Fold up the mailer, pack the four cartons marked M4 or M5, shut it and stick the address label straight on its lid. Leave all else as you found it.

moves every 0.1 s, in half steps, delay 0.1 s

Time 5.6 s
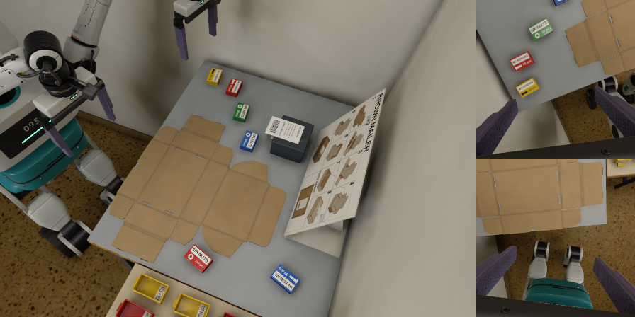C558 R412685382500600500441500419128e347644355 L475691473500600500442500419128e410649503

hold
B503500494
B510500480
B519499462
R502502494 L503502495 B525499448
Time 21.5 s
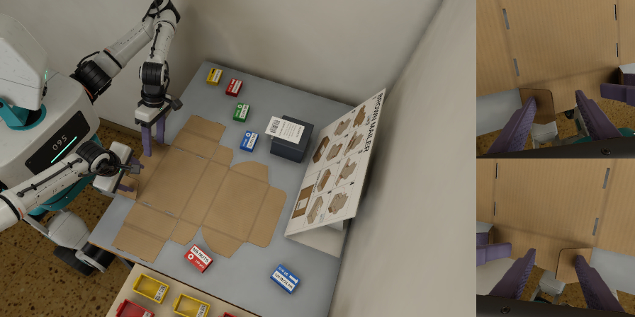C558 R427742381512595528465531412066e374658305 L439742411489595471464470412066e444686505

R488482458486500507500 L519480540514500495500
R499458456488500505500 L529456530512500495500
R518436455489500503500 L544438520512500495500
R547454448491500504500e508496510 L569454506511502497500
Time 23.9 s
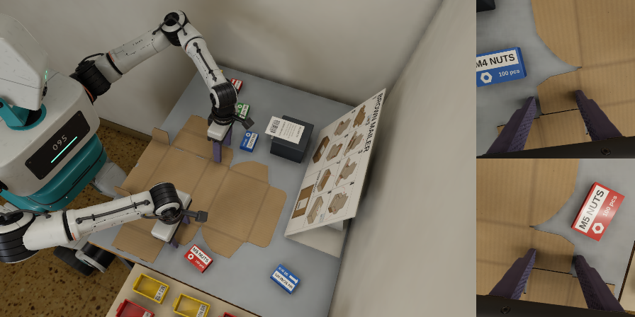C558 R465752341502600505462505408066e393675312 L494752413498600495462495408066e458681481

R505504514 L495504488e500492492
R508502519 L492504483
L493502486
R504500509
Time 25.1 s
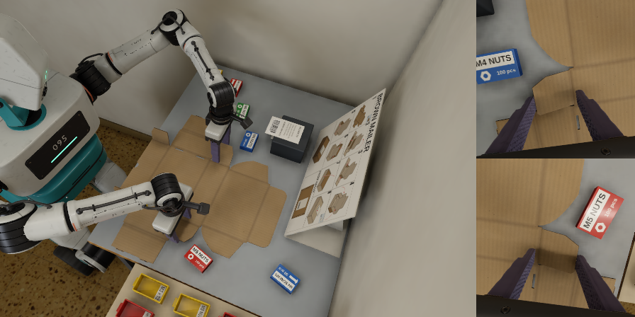C558 R466746344501600503462504408068e394673316 L493746410498600497462496407067e458678478

R497492495 L502490507
R487514470507500498500 L513514530493500502500
R489540470507500498500 L513540530493500502500e495520534
R495554488 L505556514496500501500
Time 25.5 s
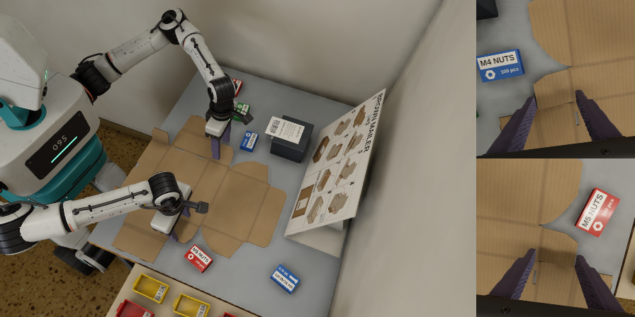C558 R465744342502600506462506408066e393673313 L494744412498600494462494408066e457679481

R503540505 L497540495500500500500
R506514516496500501500 L494512484504500499500
R506490516 L493490480
R505478512498500501500e505488522 L495480486502500499500
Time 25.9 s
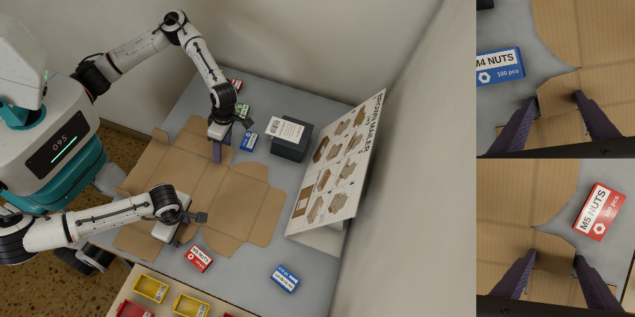C558 R465752342502600506462506408066e394676312 L493752412498600494462494408066e458681481

R507468514e503484521 L493468486
R507464520e505488522 L490464481
R509464527e506490524 L490464475
R512466532502500499500 L488466468498500501500
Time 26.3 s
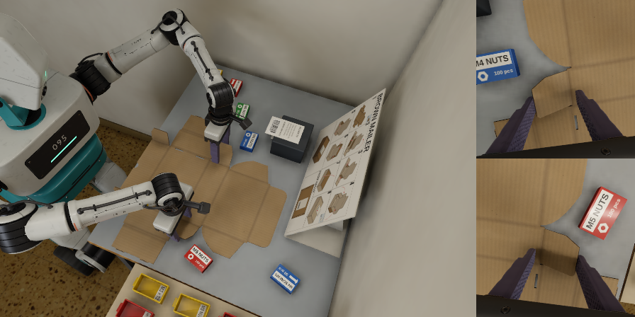C558 R466746345502600504462505408067e395673316 L492746409499600496462496407067e458677478

R515472537507500498500 L485470463493500502500
R517480539512500495500 L485478463486500505500
R516490541521500491500 L485488461479502509500
R517496539528500489500 L483498461472502511500
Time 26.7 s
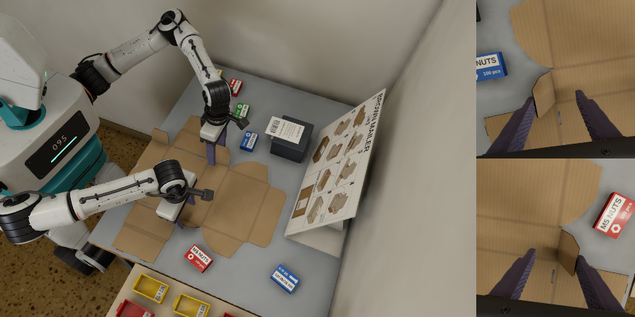C558 R469740352503600509462509408067e396673321 L489739402497600491463491408066e458675475

R517506538530500487500 L484508459470500513500
R516512541530500489500e492520467 L483514461470500513500e501524521
R514516535525500490500 L486516465475500510500
R511518528519500492500 L489516472481500508500
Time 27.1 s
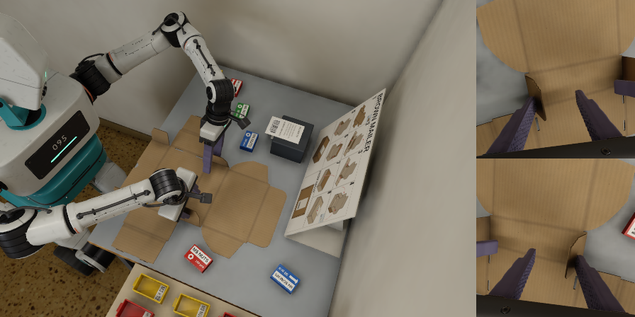C558 R473740361512595530464532412066e395676314 L486741393488595470464468412066e458680479

R509518521 L491518479
R507520514502500499500 L494520484
R504522509 L497522489
R503522505 L498522493
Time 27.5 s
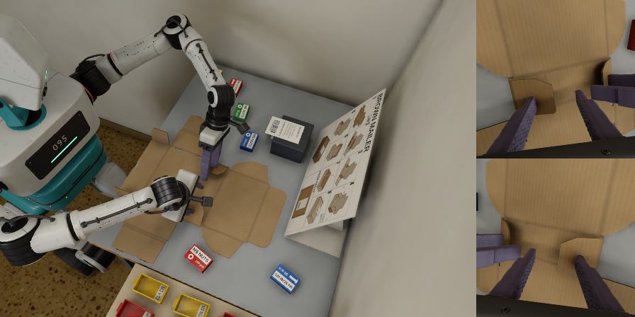C558 R475744366515592537465540415066e395680312 L484744388485592463465460415066e459683480

R501516502 L499514498
L500506500
hold
hold
R495484488493500504500 L505486512507500498500
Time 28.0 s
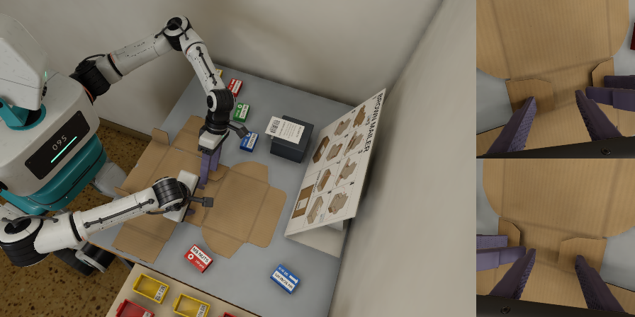C558 R475747367515592537466540415066e396681312 L483747387485592463465460415066e460684479

R490468475483500508500 L510468525516500494500
R488468468481500508500 L514466535519500492500
R485478463484500506500e493474511 L515478537516500494500
R484486459486500505500e491474504 L517486539514500493500
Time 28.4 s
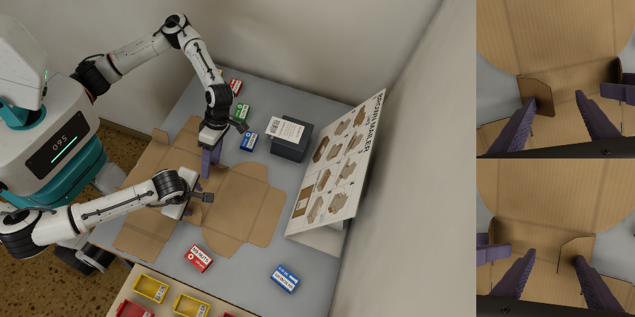C558 R473742362511595528464531412066e396677315 L485742392488595472464469412066e459681478

R482480458486500505529 L516480541514500493529
R475456462486500505500 L509458544514500495500
R466438464488500505500 L501438552512500495500e480470513
R442452460488500505500 L486450571512500495500
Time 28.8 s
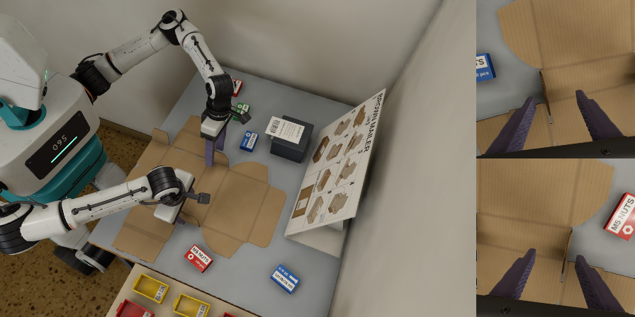C558 R468734353507598517463519409085e391669315 L488734402493598483463481409089e456675480

R419480454488500505500e442460454 L472480590511500497500
R407500451488500505500e432464445 L466502599511500497500
R404510454490500506500e431474447 L464512598511500497500
R410526456492500506500e435486450 L465526594511500497500
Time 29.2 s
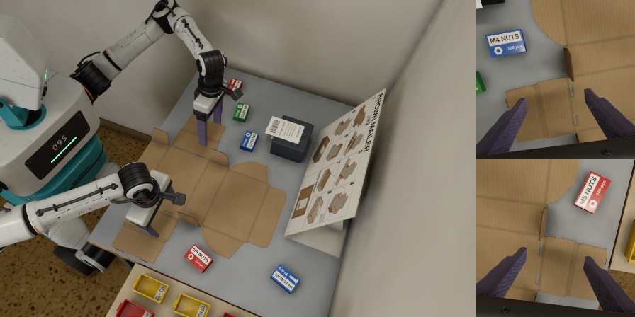C558 R453730344505599509462510408095e381663307 L483730420497599490462489408095e450677492

R420540458495500505500e444496452 L470540585
R447554472 L483554558504500501500
R475558485 L493558527
R492540492 L499538510502500501500
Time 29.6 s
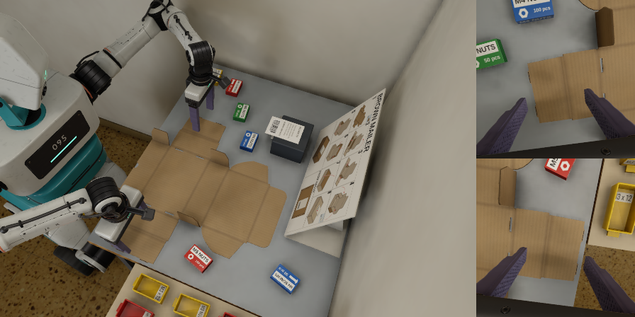C558 R436738336503600505462506408095e369662296 L477738437498600494462494408095e444687506

hold
hold
hold
R502526501 L499528496
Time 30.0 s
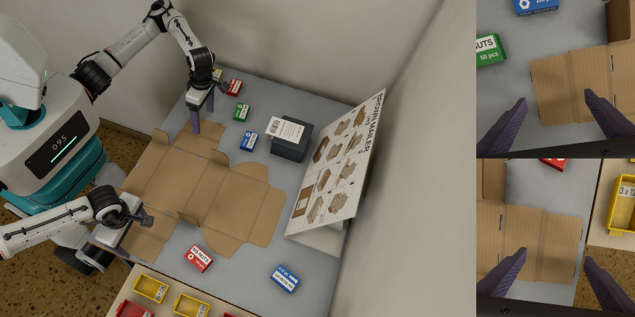C558 R435743335502600505462506408095e369664295 L477743438498600495462495408095e443689507

R502550501500498500500 L498550493
R502548501e512512501 L497548495
R501532502 L499532498
R502514507 L499516496
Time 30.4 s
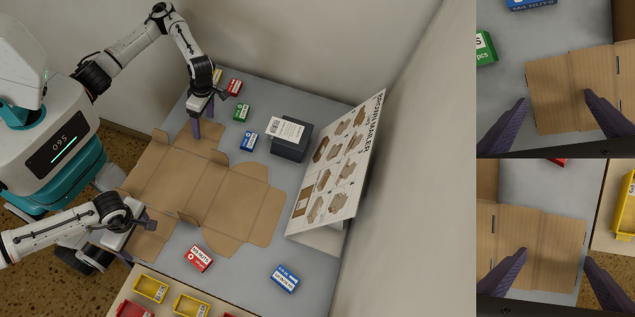C558 R435751335502600505463505407095e371666294 L477751437498600495462495408095e444692507

R502506507 L496504491
R505504512500500500500 L495504486
R508502519 L494502484
L495502488
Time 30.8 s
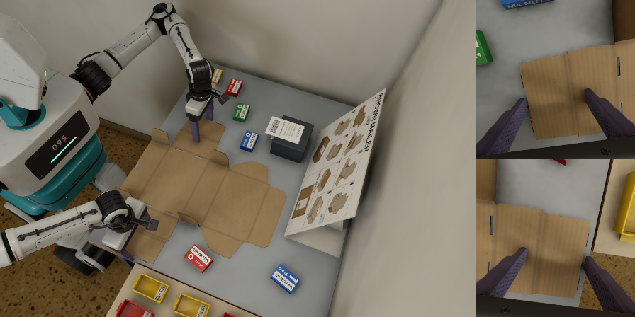C558 R436752336502600504463504407096e372666295 L476752436499600496462496408096e444691506

R504500509
R504494509 L496494493
R504486509 L496488493
R504480509 L496482491
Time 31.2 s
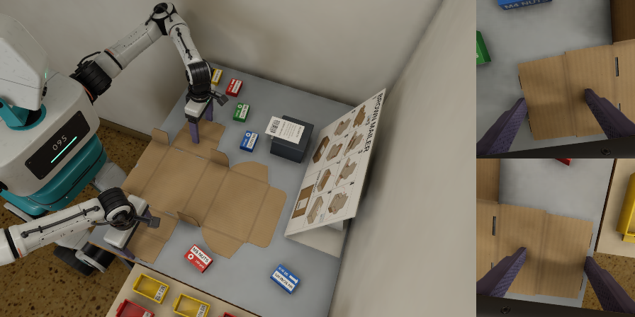C558 R436752336501600503463503407097e373666296 L476752436499600497462497407097e445691506

R505478512 L496478491e499486498
R505476514 L497474489
R506472516 L495472486
R508472519 L492474481
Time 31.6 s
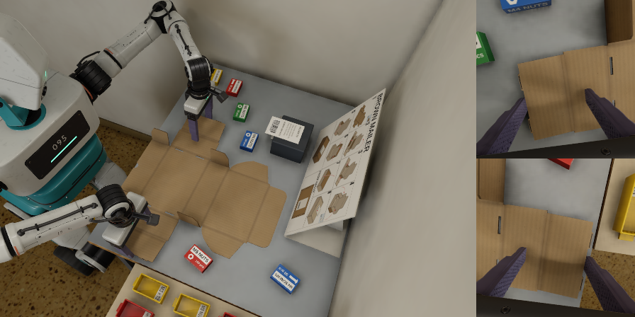C558 R436748337501600503463503407097e373664297 L476748435499600497462497407097e445688505

R509472521 L492474481
R508474523 L491474479
R508478523 L492476477
R508482523 L492482477
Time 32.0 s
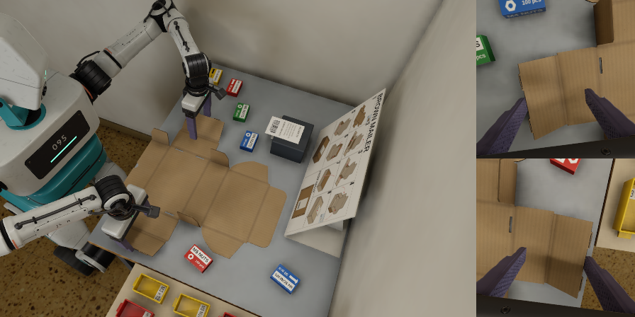C558 R437742339501600503463503407097e373663299 L475742433499600497462497407097e446685503

R508484519 L494486484
R499488498 L503490505
R489496472e474500481 L511496528
R485518463 L515518537
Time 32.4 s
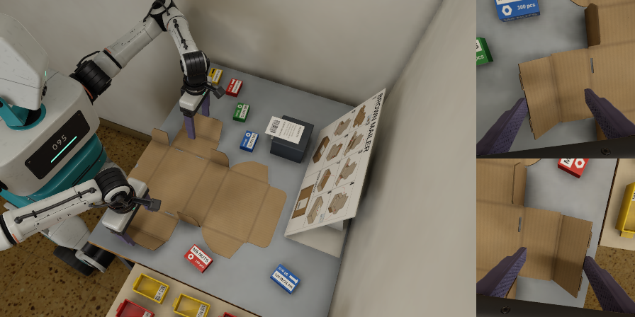C558 R438738341501600504463504407096e373662300 L474739431499600496462496407095e446684502

R486542465 L514542535
R493560480 L507560520
R499562496 L501562502e496514509
R503540511 L497538489
